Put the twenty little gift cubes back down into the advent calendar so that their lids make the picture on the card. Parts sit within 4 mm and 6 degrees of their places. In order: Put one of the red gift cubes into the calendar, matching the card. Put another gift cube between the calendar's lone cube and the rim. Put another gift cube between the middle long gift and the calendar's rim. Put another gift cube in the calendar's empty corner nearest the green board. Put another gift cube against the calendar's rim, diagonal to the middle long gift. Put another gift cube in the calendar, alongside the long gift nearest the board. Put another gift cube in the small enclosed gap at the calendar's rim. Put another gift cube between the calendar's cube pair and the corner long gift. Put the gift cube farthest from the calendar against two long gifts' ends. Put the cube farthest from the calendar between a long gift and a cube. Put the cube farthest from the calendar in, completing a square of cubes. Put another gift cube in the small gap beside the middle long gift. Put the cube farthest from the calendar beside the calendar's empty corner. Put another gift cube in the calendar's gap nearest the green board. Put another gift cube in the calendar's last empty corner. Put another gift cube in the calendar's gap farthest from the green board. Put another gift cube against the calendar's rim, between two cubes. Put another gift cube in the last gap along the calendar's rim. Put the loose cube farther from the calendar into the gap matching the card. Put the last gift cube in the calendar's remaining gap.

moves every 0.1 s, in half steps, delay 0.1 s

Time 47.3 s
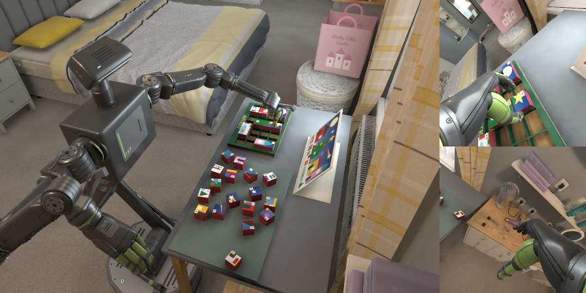C544 R434687352500600500593500463096t515488623i521606624m504606625r487607622l472604602e348679351 L560769580499600502461502408055t515488625i524419626m506419626r491460564l479461557e480696575

L462486459501550502500r500500502l500500501
L456492449500562500500
L450498445498568501500
L449496441496572501500
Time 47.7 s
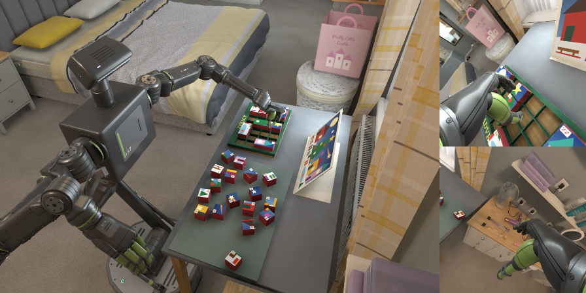C544 R434687352500600500593500463096t515488623i521606624m504606625r487607622l472604602e348679351 L554766572499600503432502427055t515488625i524419626m506419626r491460566l478461559e472691585

L449498441498572501500
L451498442498572501500
L451498442498570501500
L451498442498570501500
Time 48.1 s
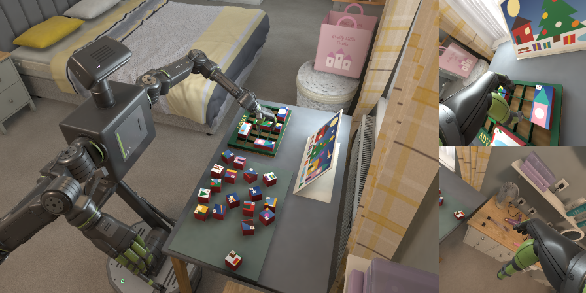C544 R434687352500600500593500463096t515488623i521606624m504606625r487607622l472604602e348679351 L543766559499600502404500472055t515488625i524419626m506419626r491460566l478461559e462688593

L451498442498570501500
L451498442498570501500
L451498442498572501500
L451498442498572501500
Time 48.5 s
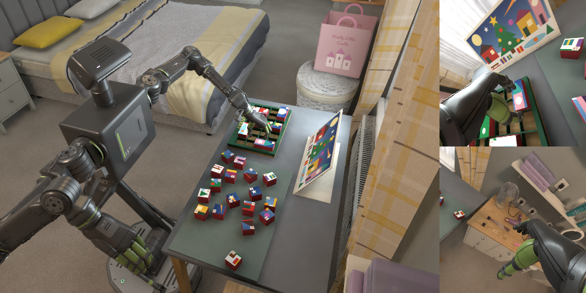C544 R434687352500600500593500463096t515488623i521606624m504606625r487607622l472604602e348679351 L532766547500600502403499523055t515488625i524419626m506419626r491460566l478461559e456686597

L451498442499572503500
L454500443499570503500
L453498441498570501500
L452498439498570501500
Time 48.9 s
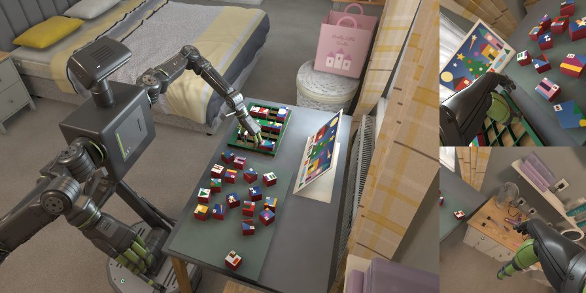C544 R434687352500600500593500463096t515488623i521606624m504606625r487607622l472604602e348679351 L522766534500600502428498570055t515488625i524419626m506419626r491460566l478461559e455685597

L450498438499572503500
L450500440499572503500
L451500442498572501500e542510475
L451500442498572501500
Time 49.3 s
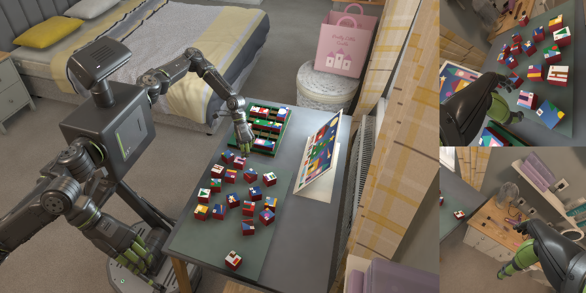C544 R434687352500600500593500463096t515488623i521606624m504606625r487607622l472604602e348679351 L511766521500600502473498596055t515488625i524419626m506419626r491460566l478461559e460688594

L453496441498572501500
L450498440499572503500
L451498442501570502500
L451498442500572500500
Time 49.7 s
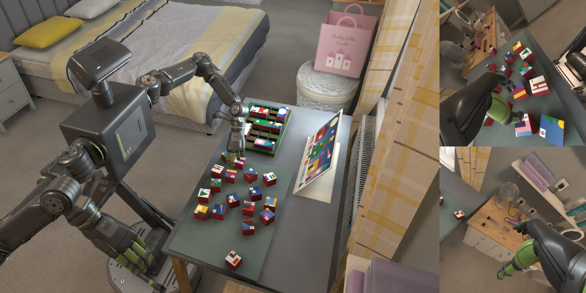C544 R434687352500600500593500463096t515488623i521606624m504606625r487607622l472604602e349680351 L500766509500600501526499597055t515488625i524419626m506419626r491460566l478461559e469690587

L451500442500572500500
L451500442498570501500e557512432
L451498442498570501500
L449498443500570500500
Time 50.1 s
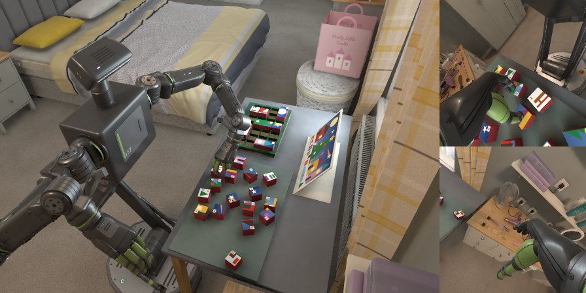C544 R434687352500600500593500463096t515488623i521606624m504606625r487607622l472604602e349680351 L490766496500600501571499570055t515488625i524419626m506419626r491460566l478461559e481694575

L449498443500570500500
L449500443500570500500
L452504444500570500500e539510396
L455508451500564500500
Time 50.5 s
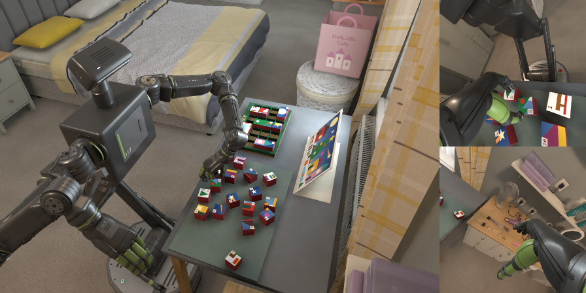C544 R434687352500600500593500463096t515488623i521606624m504606625r487607622l472604602e349680351 L479766483500600500597500525055t515488625i524419626m506419626r491460566l478461559e491698556

L462510459500554500500
L470514469500540500500
L481512480500526500500
L489506494500512500500
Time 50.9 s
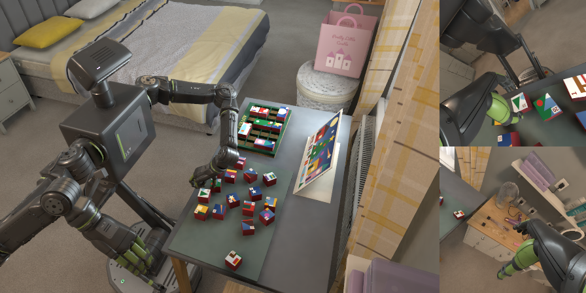C544 R434687351500600500593500463096t515488623i521606624m504606625r487607622l472604602e349680351 L471769474500600500599500484055t515488625i524419626m506419626r491460566l478461559e495700537

hold
hold
L501498502
L500500500
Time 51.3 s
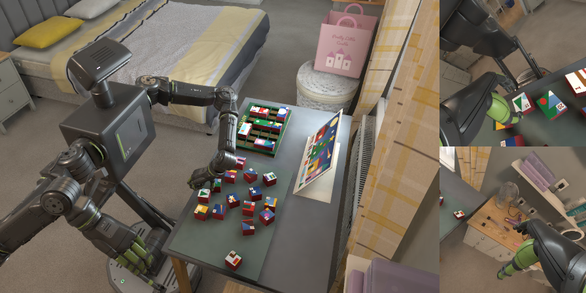C544 R434687352500600500593500463096t515488623i521606624m504606625r487607622l472604602e349680351 L470770473500600501598500479055t515488625i524419626m506419626r491460566l478461559e496701534

L500512500
L501526502
L500534504
L499534503t500495500i500505500m500505500
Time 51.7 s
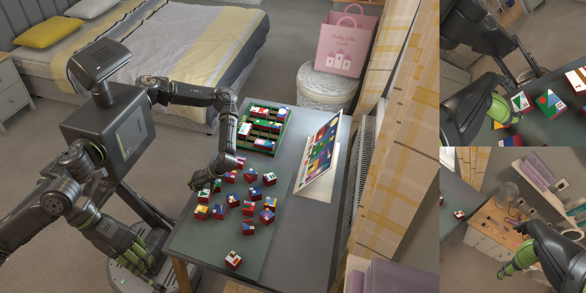C544 R434687352500600500593500463096t515488623i521606624m504606625r487607622l472604602e349680351 L470772472500600501598500479055t515488625i524419626m506419626r491460566l478461559e495703534

L499524503e500506494
L499514503t500495500i500505500m500506500
Lt500496500i500505500m500506500
L499500503t500496500i500506500m500506500
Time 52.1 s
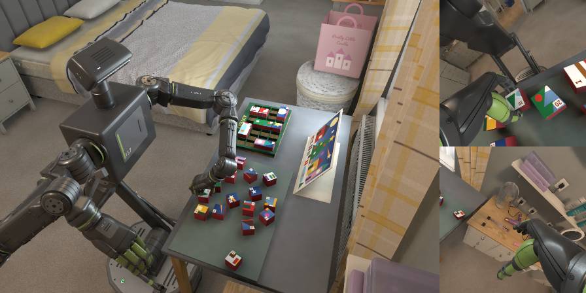C544 R434687352500600500593500463096t515488623i521606624m504606625r487607622l472604602e349680351 L470778473500600501598500479045t515484625i524423626m506424626r491460566l478461559e495705533

Lt500501500i500502500m500500499
Lt500494499i500502499m500502499r500500499
Lt501488498i499504499m500505498r500500497l500500498
Lt501484497i499506499m500507498l501500497
Lm500507498r500500497
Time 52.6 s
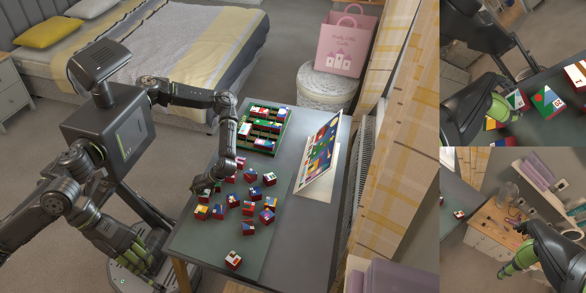C544 R434687352500600500593500463096t515488623i521606624m504606625r487607622l472604602e349680351 L470778473500600500598500479042t515483624i524426625m506426625r491460565l478461559e495705533

L501500502i499508499m500509498r500500497l501499498
Ll500500498
Lr499500497l500500498
hold
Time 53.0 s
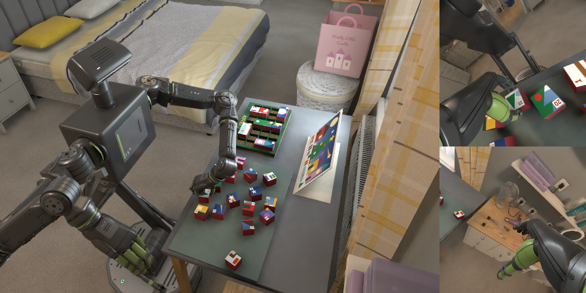C544 R434687352500600500593500463096t515488623i521606624m504606625r487607622l472604602e349680351 L470778473500600501598500479041t515482624i524426625m507426625r490460561l479460555e495705533

Lt501485498m499508498r500500497l500499498
L499492503
L499476503
L499458503r500499498l500499498
L499442503
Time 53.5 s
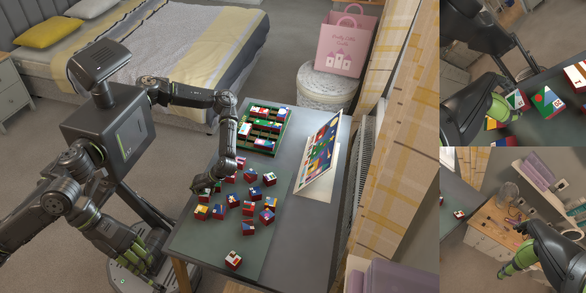C544 R434687352500600500593500463096t515488623i521606624m504606625r487607622l472604602e349680351 L470777473500600501598500479041t515482624i523426625m506427625r490460558l479459553e495704533

L502442510
L509450522500502500500t501485497r499498499
L518464546e499472541
L531476572501504497500e494470561
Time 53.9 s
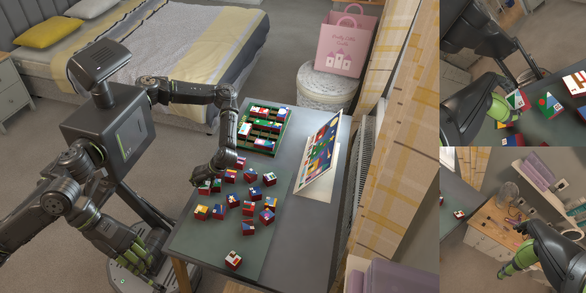C544 R434687352500600500593500463096t515488623i521606624m504606625r487607622l472604602e349680351 L471765475500600500598500478041t515482624i523426625m506427625r490459556l478459551e496699537

L541488593502506495500e486476574
L548494606502506495500e479480582
L549498612503506497500e471484585
L549498614503506497500e467484580
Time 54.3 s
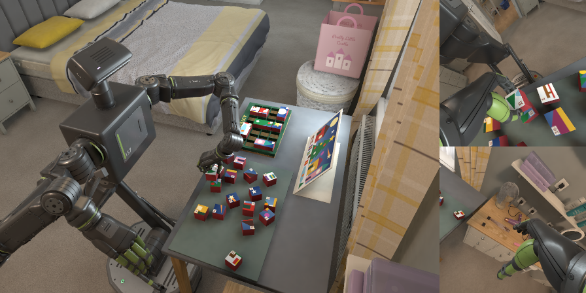C544 R434687352500600500593500463096t515488623i521606624m504606625r487607622l472604602e349680351 L480762493503600501597497475041t515482624i523426625m506427625r490458556l478458551e493693553

L551500613503506497500e465480574
L551500613502506495500
L551500613502506495500
L551498613505506496500
